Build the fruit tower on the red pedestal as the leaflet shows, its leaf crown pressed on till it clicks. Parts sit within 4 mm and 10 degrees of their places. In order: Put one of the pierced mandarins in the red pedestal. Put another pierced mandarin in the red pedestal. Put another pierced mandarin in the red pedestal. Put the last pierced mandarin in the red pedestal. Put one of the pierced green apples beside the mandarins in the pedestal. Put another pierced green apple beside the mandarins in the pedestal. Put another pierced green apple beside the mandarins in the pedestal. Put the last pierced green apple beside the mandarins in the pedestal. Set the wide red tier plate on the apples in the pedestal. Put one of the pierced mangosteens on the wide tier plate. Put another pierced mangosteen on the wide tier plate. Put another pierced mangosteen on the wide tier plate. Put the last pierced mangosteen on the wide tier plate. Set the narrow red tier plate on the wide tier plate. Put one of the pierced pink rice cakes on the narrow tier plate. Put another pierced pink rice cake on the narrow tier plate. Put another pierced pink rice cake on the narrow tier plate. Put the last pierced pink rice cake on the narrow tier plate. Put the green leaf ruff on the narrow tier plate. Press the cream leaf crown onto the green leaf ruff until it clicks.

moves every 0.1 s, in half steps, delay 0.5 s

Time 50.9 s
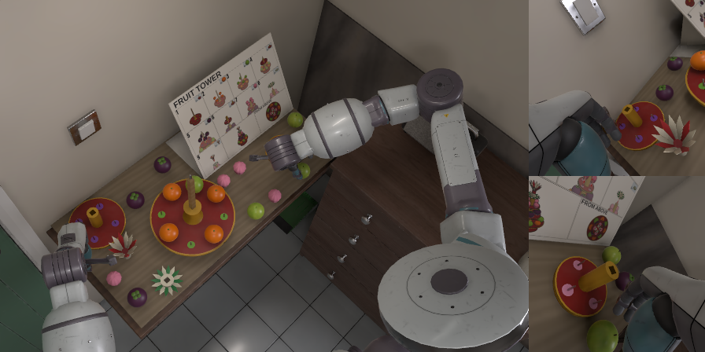C561 R563876466536593490527500596062t521517653i530599655m505600655e640779465 L411850379500600500533500406056t522480653i530404655m505404654e455816249

hold
Rt500504500i500497500m500496500
Rt500508500i500493500m500493500
Rt500511500i500490500m500490500
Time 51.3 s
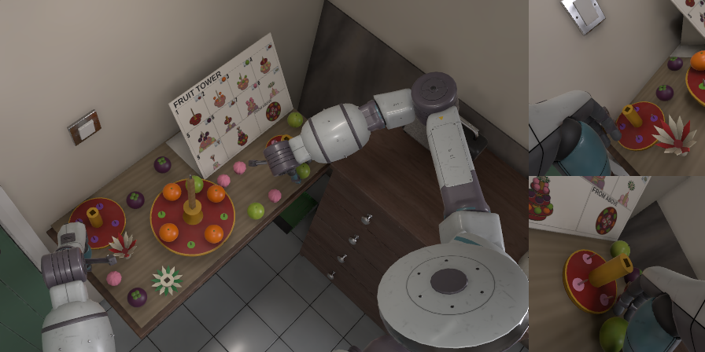C561 R563881466536593490527500596062t521517653i530599655m505600655e639781465 L411850379500600500533500406056t522480653i530404655m505404654e455816249

Rt500510500i500494500m500495500
Rt500499500i499500500m500494500
Rt500504499i500496499m501498499
Rt501511498i500491499m501496499
Rt501519496i500489498m500495498
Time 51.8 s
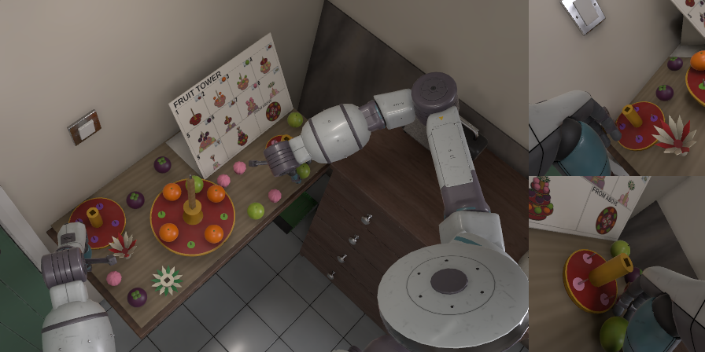C561 R563881466536593490527500596052t521522653i530594655m505594655e639781465 L411850379500600500533500406056t522480653i530404655m505404654e455816249

R500488500
R499470502t502518497i499488498m500493498
R488444507e498466499
R472420517
